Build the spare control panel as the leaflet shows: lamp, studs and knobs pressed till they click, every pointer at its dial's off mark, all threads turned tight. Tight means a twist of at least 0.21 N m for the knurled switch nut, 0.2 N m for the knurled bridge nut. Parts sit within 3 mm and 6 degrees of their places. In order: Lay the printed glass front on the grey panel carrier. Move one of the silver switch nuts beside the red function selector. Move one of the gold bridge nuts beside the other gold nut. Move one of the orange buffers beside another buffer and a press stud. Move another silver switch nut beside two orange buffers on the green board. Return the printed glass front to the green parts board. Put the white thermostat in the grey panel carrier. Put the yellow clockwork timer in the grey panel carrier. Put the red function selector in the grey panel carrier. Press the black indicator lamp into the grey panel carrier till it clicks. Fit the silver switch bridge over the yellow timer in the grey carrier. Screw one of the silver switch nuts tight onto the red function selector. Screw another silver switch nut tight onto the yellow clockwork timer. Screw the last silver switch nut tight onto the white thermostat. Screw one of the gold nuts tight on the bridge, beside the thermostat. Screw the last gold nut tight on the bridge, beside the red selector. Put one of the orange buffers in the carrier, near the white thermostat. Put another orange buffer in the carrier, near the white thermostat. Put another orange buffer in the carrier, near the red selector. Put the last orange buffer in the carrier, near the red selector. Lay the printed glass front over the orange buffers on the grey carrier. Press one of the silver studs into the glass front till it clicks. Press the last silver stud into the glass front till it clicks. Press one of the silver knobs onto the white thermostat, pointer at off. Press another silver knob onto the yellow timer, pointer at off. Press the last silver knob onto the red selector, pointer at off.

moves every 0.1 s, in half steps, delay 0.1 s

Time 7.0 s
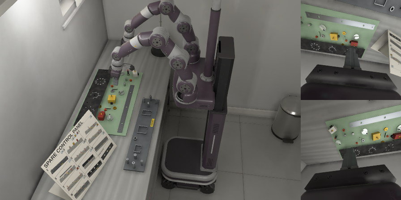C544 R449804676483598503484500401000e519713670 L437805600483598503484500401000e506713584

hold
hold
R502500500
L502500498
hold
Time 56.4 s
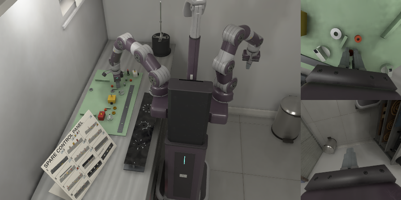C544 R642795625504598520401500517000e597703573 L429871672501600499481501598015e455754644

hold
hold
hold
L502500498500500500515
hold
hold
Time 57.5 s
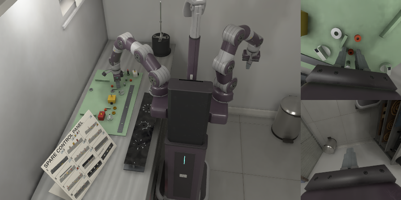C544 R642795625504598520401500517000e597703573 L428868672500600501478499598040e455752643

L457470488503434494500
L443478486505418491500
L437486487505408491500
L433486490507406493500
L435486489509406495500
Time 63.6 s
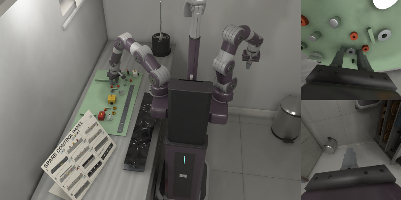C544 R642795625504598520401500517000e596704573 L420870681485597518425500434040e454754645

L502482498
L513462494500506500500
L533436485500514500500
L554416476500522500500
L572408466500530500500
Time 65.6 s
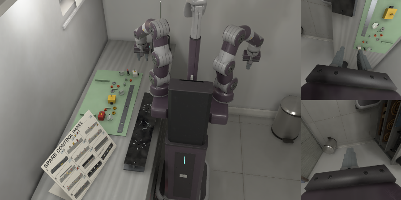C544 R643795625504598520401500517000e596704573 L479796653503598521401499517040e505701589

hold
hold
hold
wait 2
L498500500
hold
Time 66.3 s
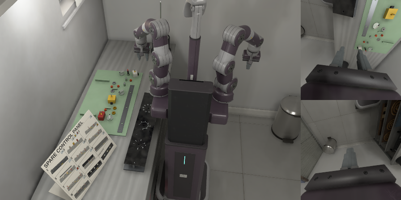C544 R642795625504598520401500517000e596704573 L479796653503598521402500517040e505701590

hold
hold
B499499502
B498496510
B495491521
B492485533
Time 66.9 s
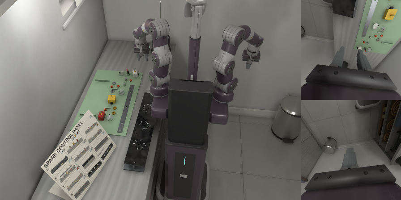C544 R642795626503598520401500515000e598704573 L478796651503598521401500516040e506701588

B490480545
B488476555
B486473563
B485470569
B484467575
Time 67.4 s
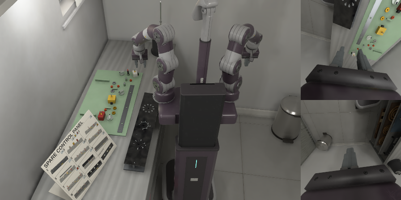C544 R641795635499598521400500497000e607704575 L475796629499598521400500497040e514701570

B483465579
B482464582
B482464582
B483464581
B484465577
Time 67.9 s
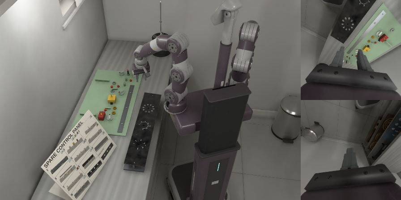C544 R635795647493598520405500468000e620704581 L478796594493598520405500468040e532701550

B484468572
B486472565
B487475558
B489479548
B491484537
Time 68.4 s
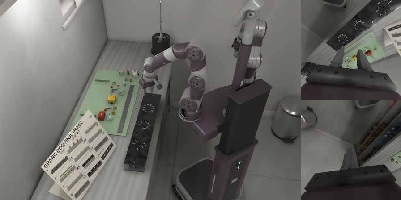C544 R628795657489598517416500446000e629704588 L488796568489598518415500447040e550701538

B494489526
B497494515
B498497507
B495499510
B490498521
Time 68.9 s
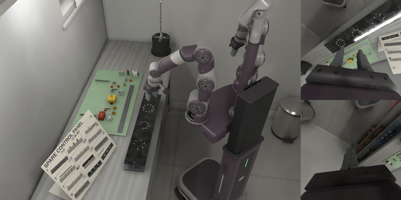C544 R625795659488598517420500441000e630704590 L492796561487598517419500441040e555701535

B485496533
B479493544
B474492555
B471490564
B468489571
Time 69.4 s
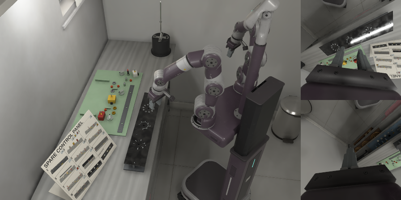C544 R617795655485598515429500429000e633704588 L500796538485598514429500429040e568701521

B465488576
B463488579
B463487582
B463487582
B463487580
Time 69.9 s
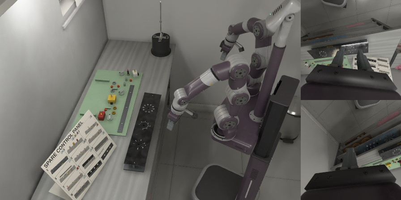C544 R604795645482598510452500412000e639704585 L525796500482598510452500412040e596701502

B464488577
B467489572
B471491564
B474492556
B479493546
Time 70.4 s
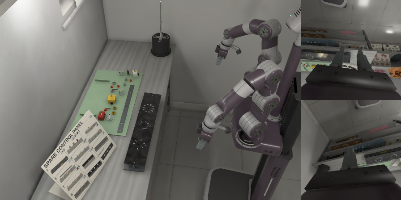C544 R596795633480598505476500403000e644704584 L556796472479598505476500403040e623701493

B484495536
B489497524
B494498512
hold
hold
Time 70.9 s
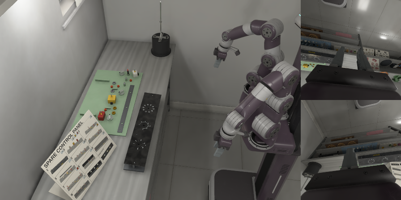C544 R593795629479598503486500401000e646704584 L570796465479598503485500401040e631701492

hold
hold
hold
R469516505501500504500 L468514507501500504460
R434534509501500506500e449496548 L431532514501500506500e474500485
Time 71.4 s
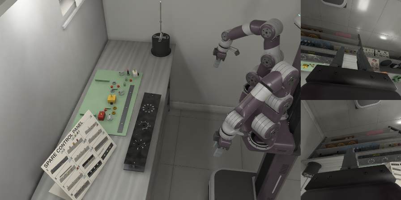C544 R592795629479598503485500401000e644704586 L568796465479598503485500401037e629701491

R402548514501500508500e424502564 L397548521501500508500e411510464
R385558517502500511500e412516566 L380556524502500511500e391516463
R378560515502500513500 L374558523502500513500e385526470
R380560514502502514500 L378558524502500513500e394540480
R384558517504502515500 L380556526504502515500e395546486
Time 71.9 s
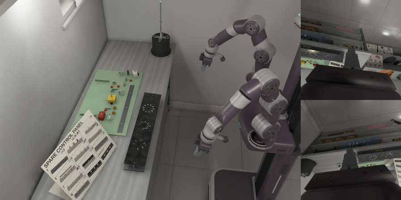C544 R565809632472596504485500401000e621709602 L541810470472596504485499401000e603708483

R384558517504500515500 L380556526504502515500e396552490
R382558516502500514500 L378554526502500514500
R382558516502500514500 L378554526502500514500
R384556517504502515500 L378554526503500517500
R384556517504502515500 L380554524504500515500
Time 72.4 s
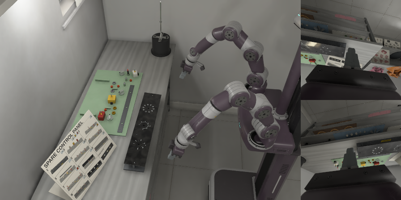C544 R534825637463593506485500401000e598725611 L509825477463593506484500401000e577724483

R382556516504500515500 L380554524504500515500
R382556516502500514500 L378554526502500514500
R382556516502500514500 L378554526502502514500
R386556515504500515500 L384552525502502514500
R409548511504500513500 L407546521502500513500
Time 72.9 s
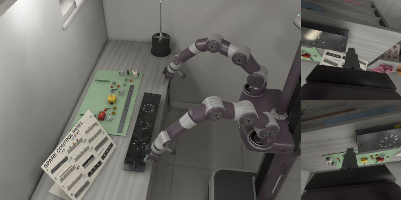C544 R504840641454588507484500401000e579749615 L478841483454589508483500401000e558749485

R438538508502500511500 L437538513502500511500
R471520505 L468520507
R492504501
hold
hold
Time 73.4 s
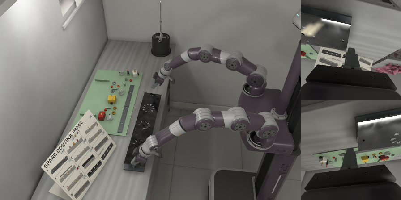C544 R492847642449586508484500401000e575759615 L466847485450586509483500401000e554760486

hold
hold
hold
hold
L504496499
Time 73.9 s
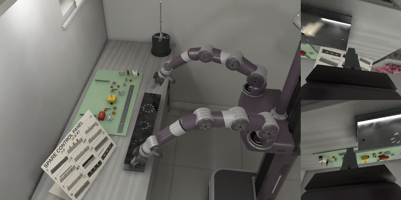C544 R492847642449586509484500401000e575759615 L466847485450586509483500401000e554760486

R502496498
hold
L502498498
hold
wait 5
R506516491500504500500 L500520500
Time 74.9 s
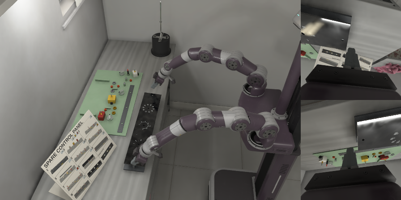C544 R492847642449586509484500401000e575759615 L466847485450586509483500401000e554760485

R507532483498506500500 L496540499500502502500
R505536483 L496546499
R502530490500502502500 L500536500
R503528492 L504530503
R503524494 L503526505
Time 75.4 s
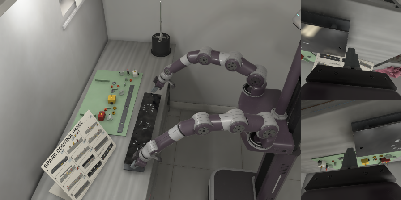C544 R492856639449586510481500402000e574764614 L465857485449586509482500402000e552768485

R503514496 L504516503
hold
hold
hold
R502498498 L504498503
R501498492 L505498509
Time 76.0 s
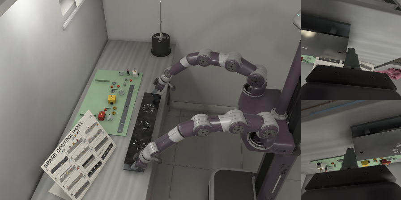C544 R492858639449586510481500402000e573765614 L465860486449586509483500402000e552770486

R500498488 L504498513
R500498486 L506496513
R501498484 L506496513
hold
hold
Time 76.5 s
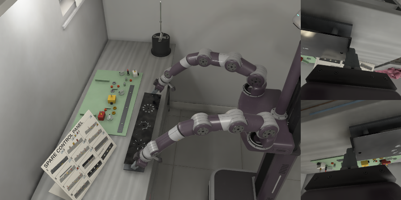C544 R492858638449585511480501402000e573765613 L465860487449585508483499401000e552769487

R500498486 L506498513
hold
R500486486 L506486513
R500468486 L506468513
R496446487 L506446515
R495438491 L507438515
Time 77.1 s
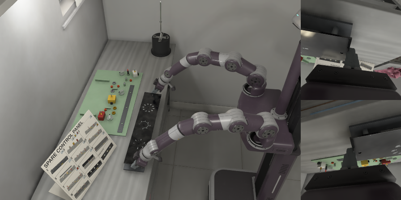C544 R492854638449585511480501402000e574761612 L465856487449586507483498401000e553765487

R489448496498496500500 L506448521504500499500
R481470505498494500500 L510470526504498499500
R479490504496492501500 L507488528502498498500
R486496498 L506496521
hold
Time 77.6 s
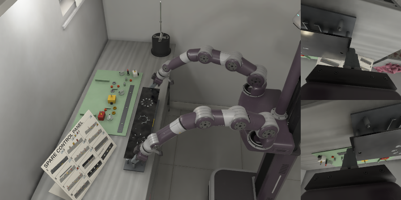C544 R489847641450586509483501401000e574761614 L466849489448585506486498401000e554759489

hold
hold
hold
hold
hold
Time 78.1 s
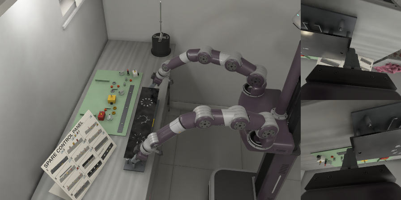C544 R488847641450586509483501401000e574761614 L466849489448585506486498401000e554759489

B500499500
B501497500
L506494513 B501496500
B501495500
B501494500
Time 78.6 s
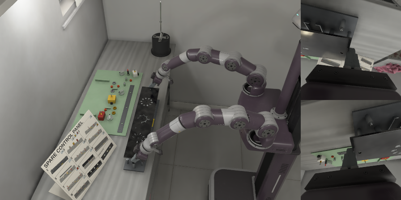C544 R488847642450586509483501401000e574761615 L466849491449586506486499401000e554759490

B502493500
B502492500
B502491499
B502490499
B503490500
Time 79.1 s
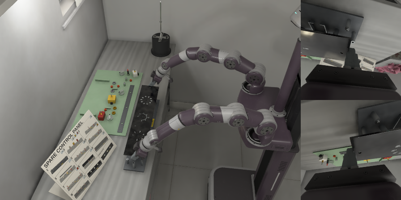C544 R488847647450586509483501401000e573761620 L466849496449586506485499401000e554759495

B503490500
B503490500
B503489499
B503489499
B502490500
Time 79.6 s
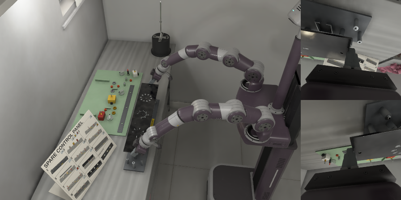C544 R488847653450586509483501401000e573761626 L465849502449586506485499401000e553759501

B502490500
B502490500
B502491500
B502492500
B502493499
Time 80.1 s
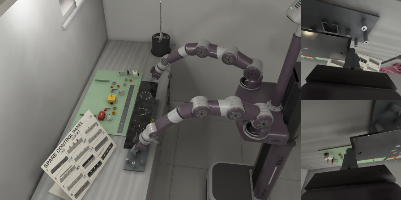C544 R487847658450586509483501401000e573761631 L465849507449586506485498401000e552759505

B502494499
B501496500
B501497500
B501498500
hold
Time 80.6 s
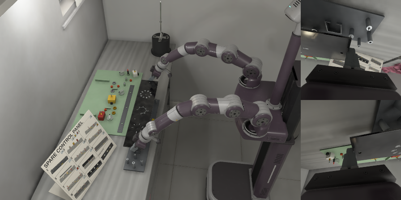C544 R487847660449586509483501401000e572761633 L464849509449586506485498401000e552759508

B500499500
B500498500
B500497500
B501496500
B501495500
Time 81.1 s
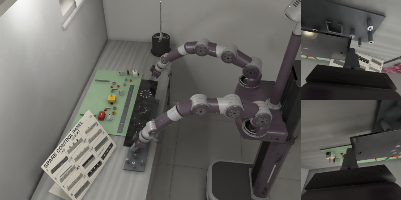C544 R487847661449586509483501401000e572761634 L464849510449586506485499401000e552759509

B502494500
B502493500
B502492499
B502491499
B502490500
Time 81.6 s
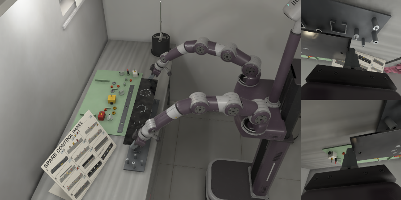C544 R487847666449586509483501402000e572761638 L464849514449586506485499401000e552759513

B503490500
B503490500
B503489499
B502489500
B502489500
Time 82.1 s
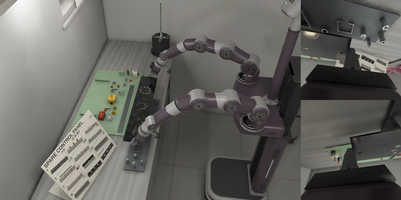C544 R486847671449586509483501402000e572761644 L463849520449586506485499401000e551759519

B503490500
B503490499
B502491499
B502491500
B502492500
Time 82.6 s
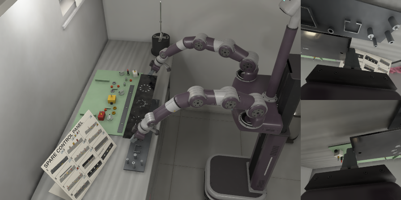C544 R486847677449586509483501402000e571761649 L463849526449586507485498401000e551759524

B502493500
B501494500
B501495500
hold
B501498500
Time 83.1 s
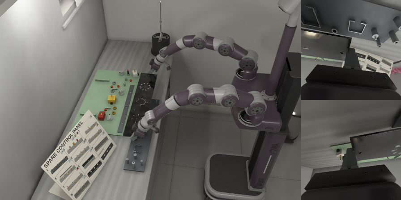C544 R486847680449586509483501402000e571761652 L462849529449586506485498401000e550759527

hold
hold
B500499499
B501497499
B501496500
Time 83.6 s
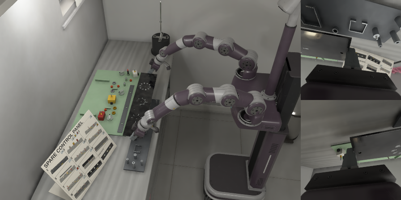C544 R486847681449586510482501402000e571761653 L462849529449586507485499401000e550759528

B501495500
B501493500
B502492500
B502492500
B502491499
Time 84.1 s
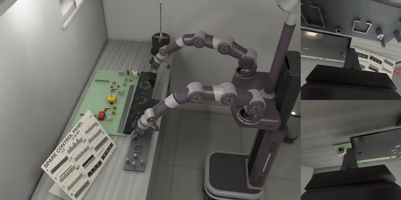C544 R486847684449586510482501402000e571761657 L462849533449586507485498401000e550759532

B503490500
B503490500
B503490500
B502489499
B503489499
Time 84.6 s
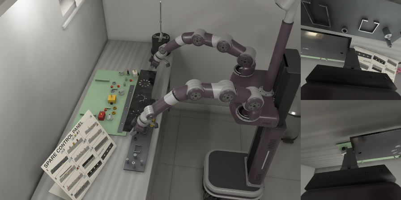C544 R485847690449586510482501402000e570761662 L461849539449586507485499401000e549759537

B503490500
B503490500
B502490500
B502491499
B502491499
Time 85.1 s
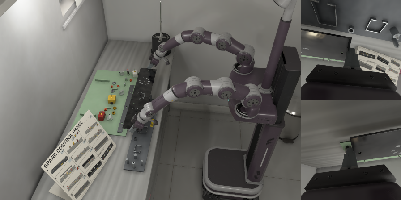C544 R485847696449586510482501402000e570761668 L461849544449586507484498401000e549759543

B502492500
B502493500
B501495500
B501496500
B501497500
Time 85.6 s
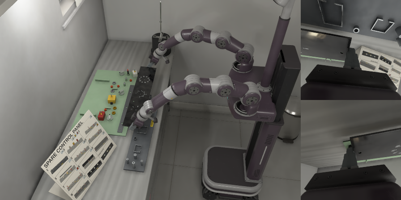C544 R485847699449586510482501402000e570761671 L461849548449586507484498401000e548759546

B501498500
B500498500
B500496500
B501495500
B502496500
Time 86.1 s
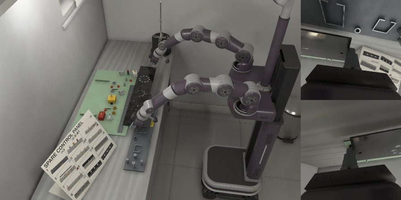C544 R485847701449586510482501402000e570761673 L461849549449586507484499401000e548759548

B504498499
B510498499
B519498500
B528497500
B535496499
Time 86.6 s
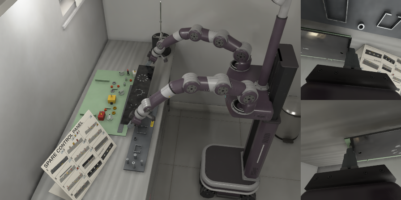C544 R478846703449586510482501402000e563761675 L454848552449586507484499401000e541760550

B542494499
B549494499
B554493499
B557493498
B559493498
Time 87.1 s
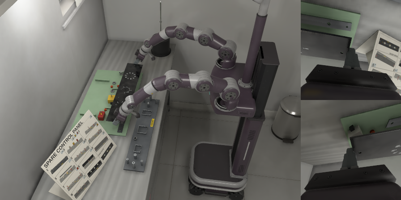C544 R454847712449586510481501402000e538761683 L429849561449586507484499401000e516760558

B561493499
B561492499
B559492499
B556493499
B552494499
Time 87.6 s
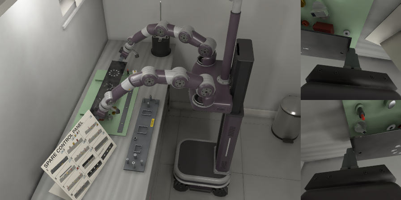C544 R424847721450586510481501402000e509761693 L398849571449586507483498401000e486759568

B546495498
B540495499
B533496499
B525497500
B516498499
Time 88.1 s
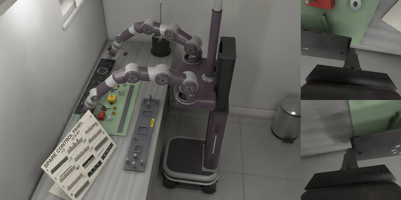C544 R405847728450586510481501402000e491760698 L379849577449586507483498401000e467759574

hold
hold
hold
B500500500
hold
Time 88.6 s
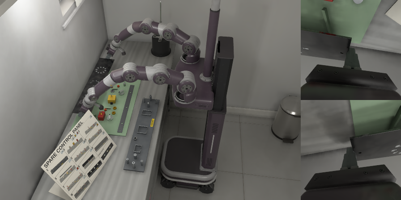C544 R405846728449586511481501402000e489761699 L378848577449586508483499401000e466759574

hold
hold
hold
hold
hold
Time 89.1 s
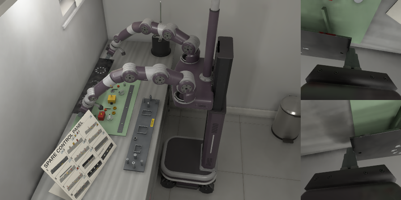C544 R404847728449586511481501402000e489761699 L378849578449586508483499401000e466759574

hold
R499510476 L506512501
R499528465 L507530491
R499554467 L507556495504500501500
R497568475 L503570505
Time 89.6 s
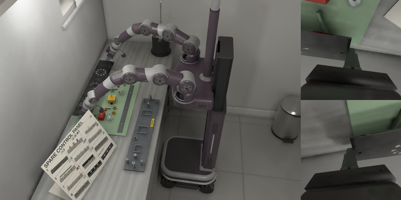C544 R404853726449585511480501402000e487765698 L378855575449586508483499401000e464764573

R501568482498498500500 L504568513
R500550486 L504550515
R502524486 L506524515
hold
hold
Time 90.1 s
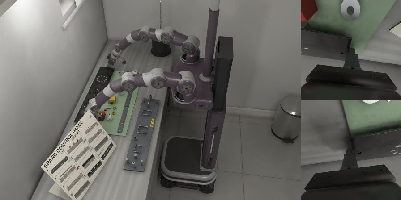C544 R404865725449586511480501402000e486774698 L378867575449586507484499401000e463774573

hold
hold
R500496484
R500498484 L504498515
R501500482 L506502515
